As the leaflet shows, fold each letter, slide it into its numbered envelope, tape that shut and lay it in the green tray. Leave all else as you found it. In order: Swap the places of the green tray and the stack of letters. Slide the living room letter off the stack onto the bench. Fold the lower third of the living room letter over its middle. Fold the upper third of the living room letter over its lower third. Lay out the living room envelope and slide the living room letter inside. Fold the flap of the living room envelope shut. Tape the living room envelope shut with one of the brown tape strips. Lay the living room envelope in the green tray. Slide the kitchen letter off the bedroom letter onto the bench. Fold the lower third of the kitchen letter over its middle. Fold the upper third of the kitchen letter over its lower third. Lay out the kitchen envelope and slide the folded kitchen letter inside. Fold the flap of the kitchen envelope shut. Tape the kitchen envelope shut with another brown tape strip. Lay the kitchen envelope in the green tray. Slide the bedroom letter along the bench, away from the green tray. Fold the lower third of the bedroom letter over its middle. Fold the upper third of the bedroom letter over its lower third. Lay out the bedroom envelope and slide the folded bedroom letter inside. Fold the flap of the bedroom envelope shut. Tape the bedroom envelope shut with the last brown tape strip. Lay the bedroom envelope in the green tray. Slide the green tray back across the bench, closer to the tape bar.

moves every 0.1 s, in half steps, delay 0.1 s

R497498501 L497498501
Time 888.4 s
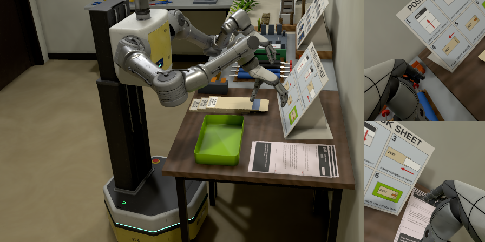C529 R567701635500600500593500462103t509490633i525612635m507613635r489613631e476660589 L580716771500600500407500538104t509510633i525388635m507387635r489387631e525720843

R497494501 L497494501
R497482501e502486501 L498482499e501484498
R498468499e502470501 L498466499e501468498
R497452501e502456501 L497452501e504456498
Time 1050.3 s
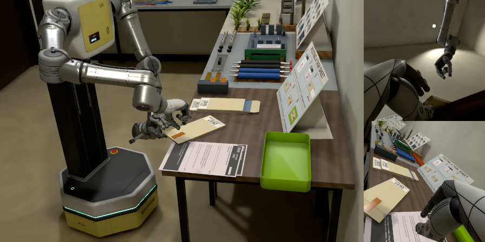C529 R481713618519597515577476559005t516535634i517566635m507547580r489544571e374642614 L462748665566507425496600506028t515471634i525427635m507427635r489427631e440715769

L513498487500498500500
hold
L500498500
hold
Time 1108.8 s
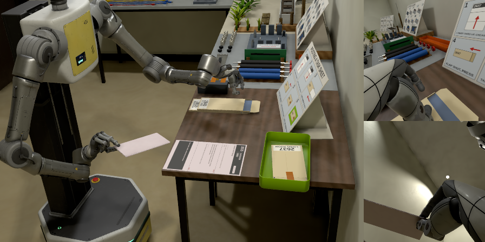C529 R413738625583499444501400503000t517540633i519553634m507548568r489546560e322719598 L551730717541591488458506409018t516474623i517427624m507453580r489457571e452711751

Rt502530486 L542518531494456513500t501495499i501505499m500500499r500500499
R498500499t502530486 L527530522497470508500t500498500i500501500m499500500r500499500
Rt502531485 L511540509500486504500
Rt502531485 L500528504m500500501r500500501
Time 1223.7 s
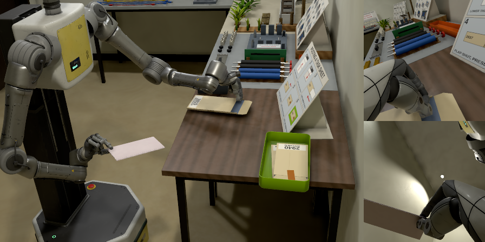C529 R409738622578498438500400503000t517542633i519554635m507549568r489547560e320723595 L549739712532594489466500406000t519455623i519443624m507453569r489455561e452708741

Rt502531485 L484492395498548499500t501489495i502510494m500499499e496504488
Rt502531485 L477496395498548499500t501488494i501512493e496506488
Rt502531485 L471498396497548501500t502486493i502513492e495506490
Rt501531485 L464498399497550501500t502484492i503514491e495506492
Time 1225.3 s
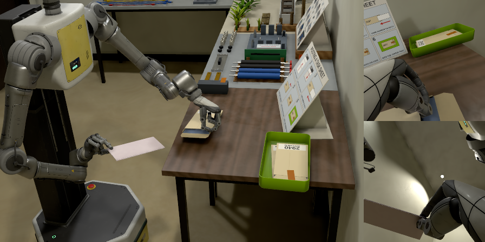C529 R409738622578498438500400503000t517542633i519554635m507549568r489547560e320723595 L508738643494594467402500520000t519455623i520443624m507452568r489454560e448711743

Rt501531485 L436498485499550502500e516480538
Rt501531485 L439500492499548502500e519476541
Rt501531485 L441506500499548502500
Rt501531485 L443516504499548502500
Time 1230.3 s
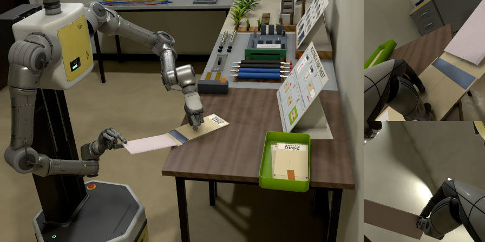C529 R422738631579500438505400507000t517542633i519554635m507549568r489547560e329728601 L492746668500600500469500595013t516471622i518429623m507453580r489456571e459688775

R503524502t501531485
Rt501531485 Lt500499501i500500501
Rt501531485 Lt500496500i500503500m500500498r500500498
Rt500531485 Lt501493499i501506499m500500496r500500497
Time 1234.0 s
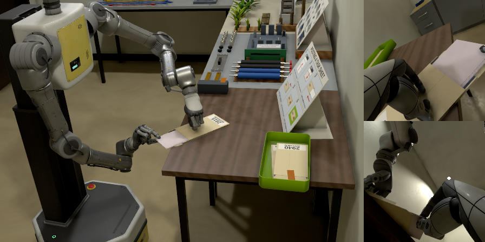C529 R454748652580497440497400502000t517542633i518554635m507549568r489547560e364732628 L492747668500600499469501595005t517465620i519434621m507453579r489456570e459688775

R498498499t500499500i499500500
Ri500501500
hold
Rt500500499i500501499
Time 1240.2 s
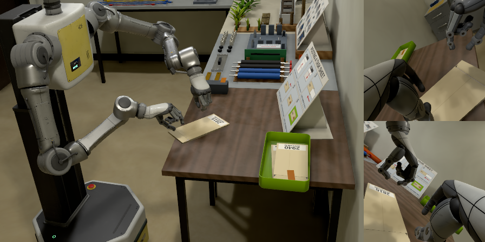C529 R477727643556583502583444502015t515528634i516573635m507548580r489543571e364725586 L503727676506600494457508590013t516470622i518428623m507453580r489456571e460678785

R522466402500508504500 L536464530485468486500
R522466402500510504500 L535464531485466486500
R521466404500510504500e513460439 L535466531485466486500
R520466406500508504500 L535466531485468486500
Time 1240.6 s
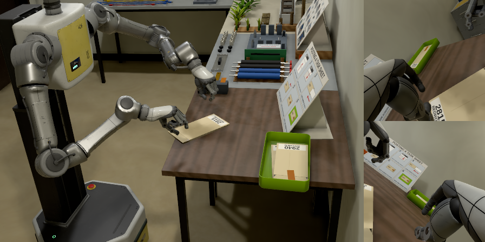C529 R481721623553585499585447497015t515528634i516573635m507548580r489543571e366718574 L511720682517598486439522576013t516470622i518428623m507453580r489456571e453683790

R520466406500508504500 L536464530485468483500
R521466404500508504500 L536464530485466483500
R521466404500508504500 L536466530485466486500
R521466404500510504500e508448446 L534468529485468486500
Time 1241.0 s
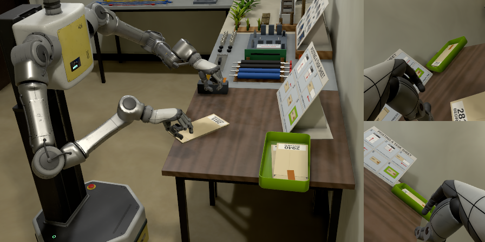C529 R486714603550586496586450492015t515528634i516573635m507548580r489543571e367709561 L520712689531593481426536557013t516470622i518428623m507453580r489456571e446691790

R518466407500510504500 L532470525487470487500
R517470421 L520480517492480490500
R512476436499506502500
R506484464499504502500
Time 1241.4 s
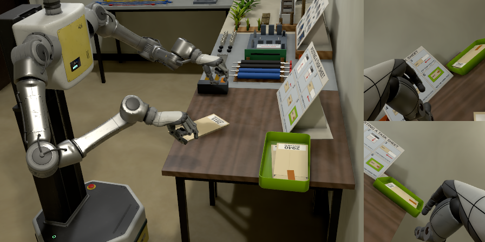C529 R490708584547588494587452487015t515528634i516573635m507548580r489543571e368698551 L527706693541589479420546539013t516470622i518428623m507453580r489456571e442698787

R501492487
hold
hold
hold
hold
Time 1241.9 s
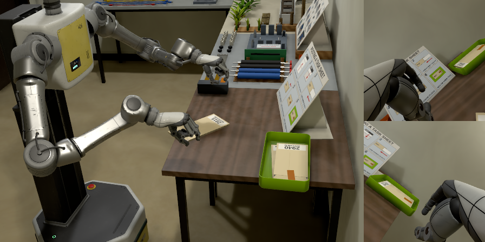C529 R491706579546588492587453486015t515528634i516573635m507548580r489543571e368696549 L527706694542588480420547538013t516470622i518428623m507453580r489456571e441698787

hold
R498498503
hold
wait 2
B500502501
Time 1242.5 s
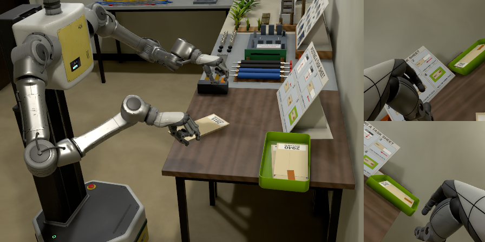C529 R491706579546588492587453486015t515528634i516573635m507548580r489543571e368696549 L527706694542588480420547538013t516470622i518428623m507453581r489456571e441698787

B501508504
L499498502 B504517509
B506528515
B507538520
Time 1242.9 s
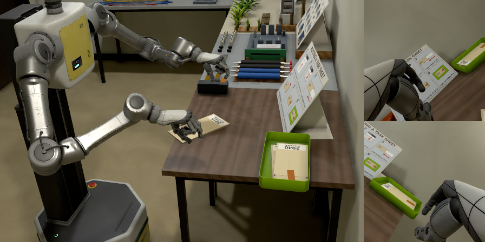C529 R495706585547588494587453487015t515528634i516573635m507548580r489543571e372696552 L528706700543588481420547537013t516470622i518428623m507453580r489456571e442698790

B508546524
B510553528
B511559531
B511564534
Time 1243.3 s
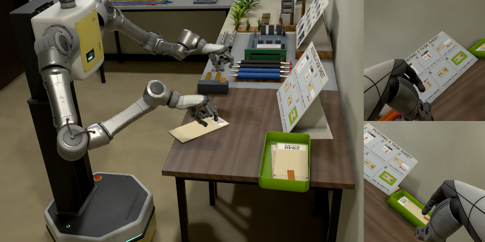C529 R511706615547588497588453494015t515528634i516573635m507548580r489543571e389696571 L536706732544588484417547531013t516470622i518428623m507453580r489456571e443698813

B511569536
B512570537
B512570537
B512569537
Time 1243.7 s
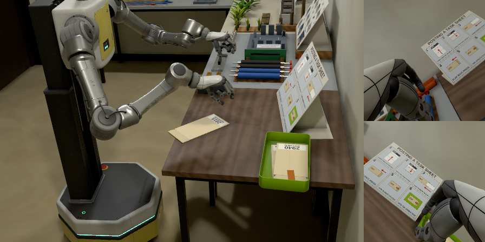C529 R530706658547588501588453503015t515528634i516573635m507548580r489543571e413696600 L543706777545588489414547522013t516470622i518428623m507453581r489456571e442698847

B511566535
B511562533
B510556529
B509548526
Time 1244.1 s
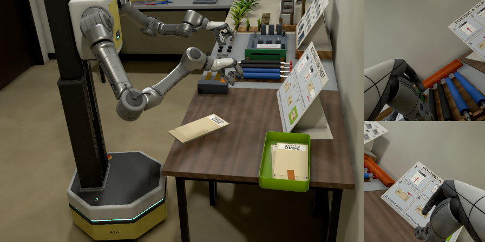C529 R543706696547588505588453511015t515528634i516573635m507548580r489543571e433696632 L545706816546588492413547514013t516470622i518428623m507453580r489456571e437698881

B507540522
B506531517
B504522511
B503511506
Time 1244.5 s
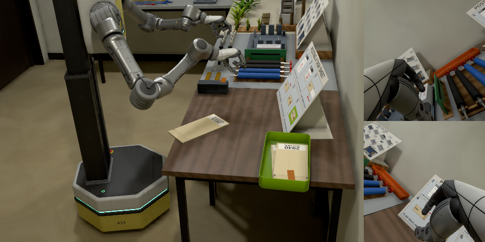C529 R550706726546588508587453517015t515528634i516573635m507548580r489543571e445696654 L544706846547588495412547508013t516470622i518428623m507453580r489456571e432698902

hold
hold
hold
hold
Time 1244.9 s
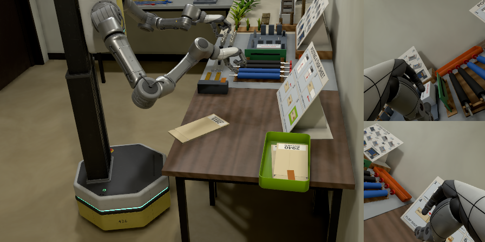C529 R551706728546588509587453518015t515528634i516573635m507548580r489543571e447696657 L544706848547588496412547508013t516470622i518428623m507453581r489456571e432698905

hold
Lt499502502i499495501m499500501
Lt496516510i499479504m499493513r499500507
Lt493537510i498453499m497466537r498486534
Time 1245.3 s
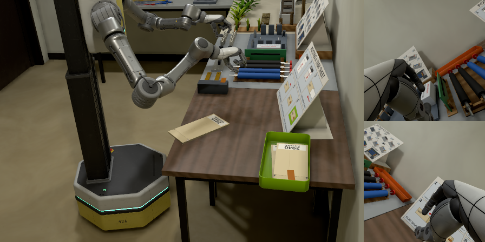C529 R551706729546588509586453518015t515528634i516573635m507548580r489543571e447696657 L544706848547588496412547508016t516471623i517425624m507453581r489456571e431698905

Lt491554499i505447492m499428536r496443549
Lt493552484i506459489m500420516r498407529
Li508478490m503443497r502422505
Li504487493
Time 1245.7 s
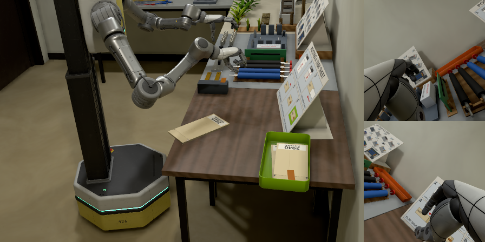C529 R551706728546588509586453518015t515528634i516573635m507548580r489543571e447696657 L544706848547588496412547508104t507522627i521371619m505387622r486404623e432698905

Lt499513490i502493495m501488495r502486492
Li501496497r500492494
L498498499t500503497
Rt500499500i500501500
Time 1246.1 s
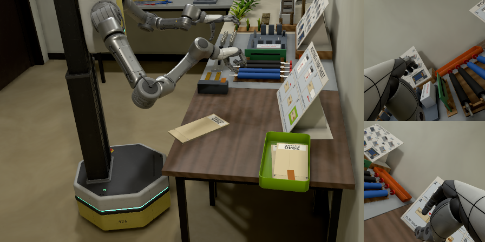C529 R551706728546588509586453518015t515528634i516573635m507548580r489543571e447696657 L544706848547588496412547508104t506538616i525358612m507359613r489359610e432698905

R498502515496494510500t500498500i500502500 Lr500499500
R495506537491484525500
R493508555486474536500
R490510565483470541500
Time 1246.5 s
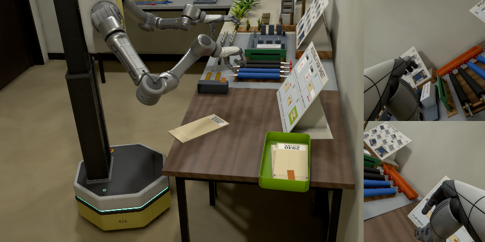C529 R550708733535593508590464526018t515527634i516574635m507548580r489543571e452692657 L544706848547588496412547508104t506539615i525358612m507358612r489357608e432698905

R490510567483470546500
R490510567483470546500
R489510569483470546500
R489512569483470546500
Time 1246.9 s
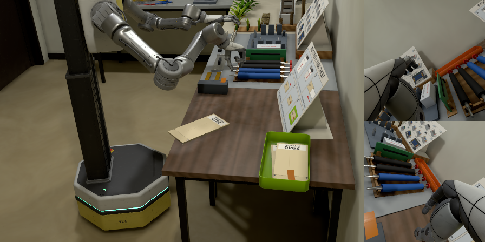C529 R547711747503600500588497548018t515526634i516574635m507548580r489543571e470679662 L544706848547588496412547508104t506539615i525358612m507358612r489357608e432698905

R491512570484470544500
R491514570484470544500
R491516570484470544500
R490516572484470544500
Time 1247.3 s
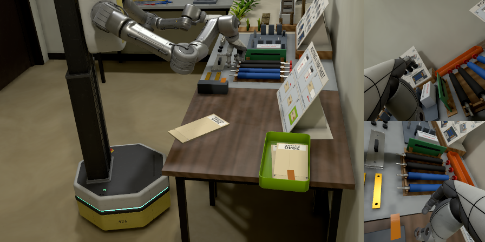C529 R545714759476596487574527562018t515526634i516574635m507548580r489543571e487670678 L544706848547588496412547508104t506539615i525358612m507358612r489357608e432698905

R488516571484470544500
R488516571484470544500
R487524565483472541500
R487536558485474538500
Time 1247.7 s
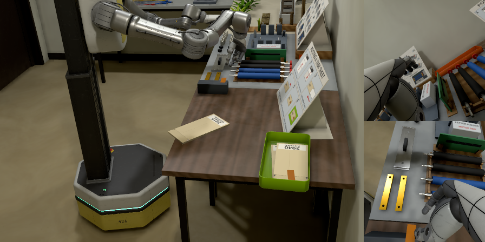C529 R542718775448579466541557571018t515526634i516574635m507548580r489543571e498664704 L544706848547588496412547508104t506539615i525358612m507358612r489357608e432698905

R487548535490480527500
R490556508
R494546491
R496522488
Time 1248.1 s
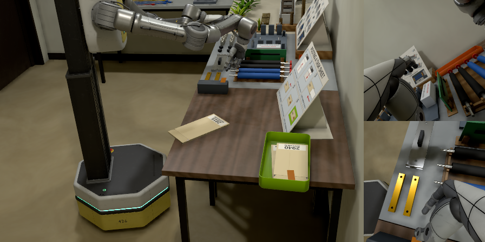C529 R539728781441567455522567571018t515526634i516574635m507548580r489543571e500664728 L544706849547588496412547507104t506539615i525358612m507358612r489357608e432698905

hold
hold
R498500499500500500500
hold
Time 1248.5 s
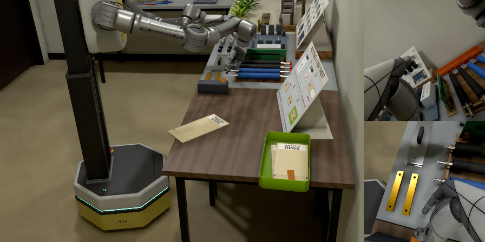C529 R539730780441568455523567571018t515526634i516574635m507548580r489543571e499666727 L544706848547588496412547508104t506539615i525358612m507358612r489357608e431698905

R495500492
R491508477
R487518461
R486520455
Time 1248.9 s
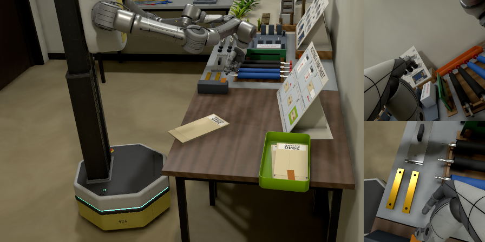C529 R539731778441567455523567571018t515526634i516574635m507548580r489543571e499667726 L544706848547588496412547508104t506539615i525358612m507358612r489357608e432698905

R485514457
R486510463
R487506468
R492502479
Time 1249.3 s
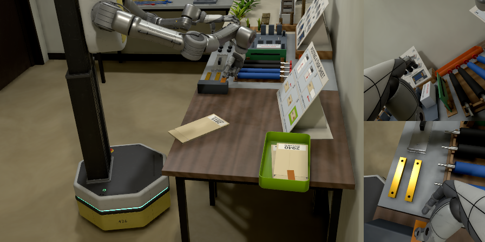C529 R536735769441568455523567571018t515526634i516574635m507548580r489543571e497670716 L544706848547588496412547508104t506539615i525358612m507358612r489357608e431698905

hold
hold
hold
hold
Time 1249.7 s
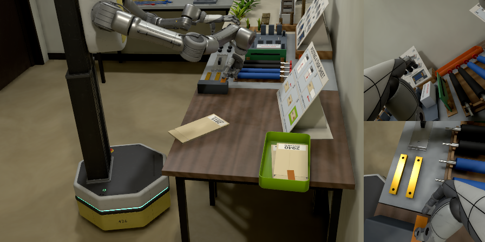C529 R536735768441567455523567571018t515526634i516574635m507548580r489543571e497671713 L544706848547588496412547508104t506539615i525358612m507358612r489357608e431698905

hold
hold
R498496496
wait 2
Rt500501500
Rt501504500i500497500
Rt501505500i500496500
Ri500496500
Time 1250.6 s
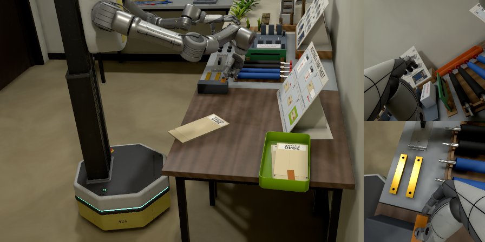C529 R536735767441567455523567571017t515528634i516574635m507548580r489543571e497671713 L544706848547588496412547508104t506539615i525358612m507358612r489357608e431698905

Rt501504500i500495500
Ri500495500
Rt500503500i500495500
Rt501503500i501495500
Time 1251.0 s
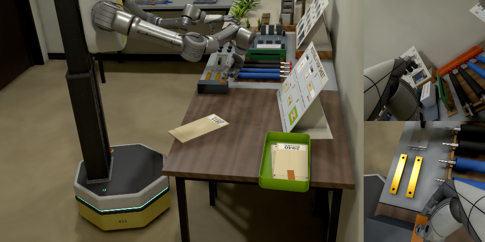C529 R536735767441567455523567571009t516532634i516569635m507548580r489543571e497671713 L544706848547588496412547508104t506539615i525358612m507358612r489357608e431698905

Rt501503500i501495500
Rt501503500i501495500
Rt500504500i500495500
Rt500499500i500495500
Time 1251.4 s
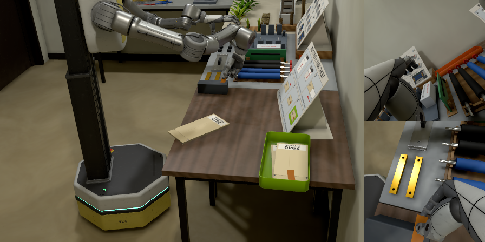C529 R536735767441567455523567571003t516536634i517563636m507548580r489543571e497671713 L544706848547588496412547508104t506539615i525358612m507358612r489357608e431698905

Ri501495500
Rt500503499i500498499
Rt501509498i501494497m500499498r500500498
Rm500500496r500500497
